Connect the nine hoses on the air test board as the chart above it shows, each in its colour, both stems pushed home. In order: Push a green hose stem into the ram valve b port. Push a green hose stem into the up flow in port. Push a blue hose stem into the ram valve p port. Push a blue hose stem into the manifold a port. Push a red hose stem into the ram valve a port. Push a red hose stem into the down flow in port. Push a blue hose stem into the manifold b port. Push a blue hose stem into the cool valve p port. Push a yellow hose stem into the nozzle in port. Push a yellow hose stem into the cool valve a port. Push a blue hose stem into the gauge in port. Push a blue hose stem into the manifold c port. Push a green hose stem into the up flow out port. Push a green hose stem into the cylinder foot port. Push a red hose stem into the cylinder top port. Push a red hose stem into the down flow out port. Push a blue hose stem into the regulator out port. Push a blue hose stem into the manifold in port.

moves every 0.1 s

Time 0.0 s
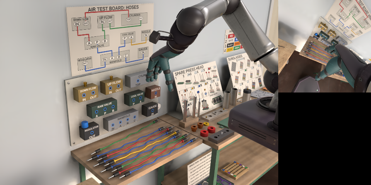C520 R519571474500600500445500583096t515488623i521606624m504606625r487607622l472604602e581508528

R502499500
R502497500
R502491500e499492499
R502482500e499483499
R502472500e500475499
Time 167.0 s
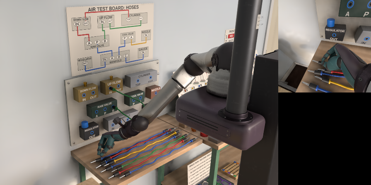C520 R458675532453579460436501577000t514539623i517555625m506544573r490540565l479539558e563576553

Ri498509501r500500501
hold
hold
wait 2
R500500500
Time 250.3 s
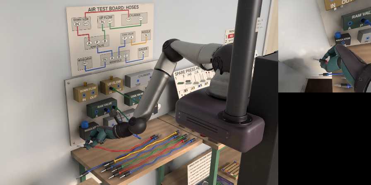C520 R448654514428560464454498589003t515534624i516558625m506545563r490543556l478542551e539560550

R506511502505526493500
R506510502505527492500
R506508502504527492500
R507506503504527492500
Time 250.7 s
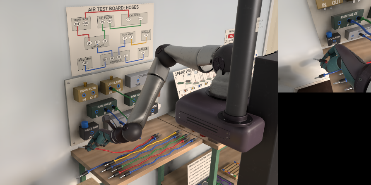C520 R449658516427567491483495598003t515534624i516558625m506545563r490543556l478542551e531565545

R508504504503526492500
R509502506503526492500
R510498508502526492500
R511493511501526492500
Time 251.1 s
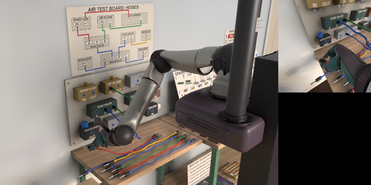C520 R452659519433573512510492599003t515534624i516558625m506545563r490543556l478542551e526570541

R514485515501526492500
R517478518500526492500
R522468524500525492500
R525459528499524492500e513486512
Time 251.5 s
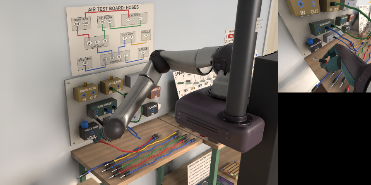C520 R457652526445578529536490593003t515534624i516558625m506545563r490543556l478542551e525570540

R528451533499523493500
R528447535499521493500e517468516
R525451535498521493500e508457510
R519458533498521493500e499452504
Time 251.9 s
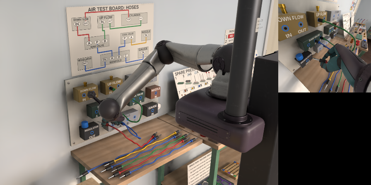C520 R465638537459583539555488583003t515534624i516558625m506545563r490543556l478542551e530561545

R508473528498522494500
R497488522498522494500
R488500518498518495500
R484505516498513496500
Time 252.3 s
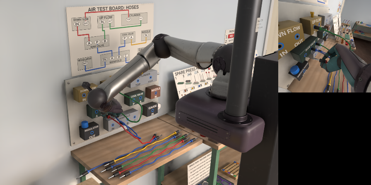C520 R465634544473586544571486569003t515534624i516558625m506545563r490543556l478542551e526554543

R486504514499508498500
R490502511
R495500507
hold
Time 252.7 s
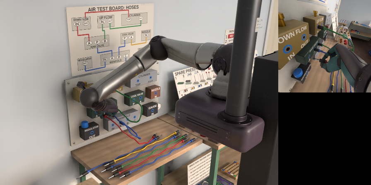C520 R462635547477586545574485566003t515534624i516558625m506545563r490543556l478542551e523556541

hold
hold
R501499500
hold
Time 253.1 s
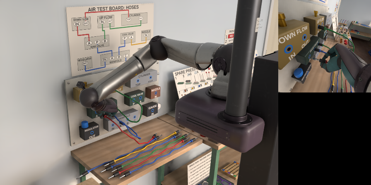C520 R461635547477586545574485566003t515534624i516558625m506545563r490543556l478542551e523556541

hold
R500500502503500503500
R498500504505499505500
R496501507506499505500
R494500509505499504500
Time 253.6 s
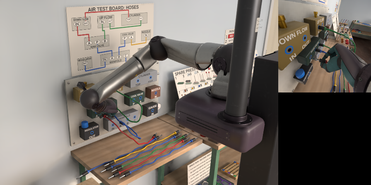C520 R461635548474584548574486566003t515534624i516558625m506545563r490543556l478542551e523556541

R494500510
R494499509
hold
hold
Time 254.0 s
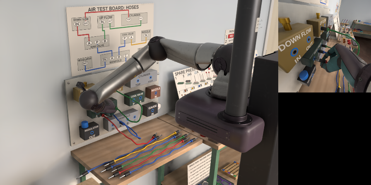C520 R458635551472582550574485565003t515534624i516558625m506545563r490543556l478542551e522556540

Re486477489
Re486477490
hold
hold
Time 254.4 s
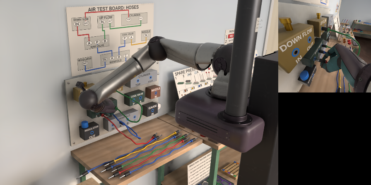C520 R458635552472582550574485565003t515534624i516558625m506545563r490543556l478542551e522556540

Re491483494
Rt504523491i504479491
R501499501t505533484i506469484l501500501
R501500501t505534483i507468483
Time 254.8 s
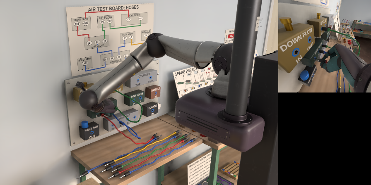C520 R458635552472582550574485566002t516535624i516558625m506545563r490543556l478542551e520552539

R499500504t505534483i507467482
R497499506
R495499507
R494499507
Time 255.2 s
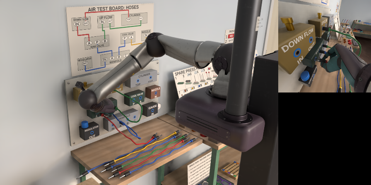C520 R457635553472582550574485565002t515535624i516558625m506545563r490543556l478542551e520552538

R495499507
Re494495495
hold
hold
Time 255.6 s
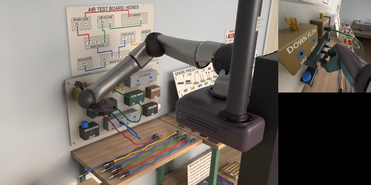C520 R456635554472582550574485565002t515535624i516558625m506545563r490543556l478542551e519552538

hold
hold
Rt503520493i503480492
Rt500502500i500498500
Rt500498500i500502500
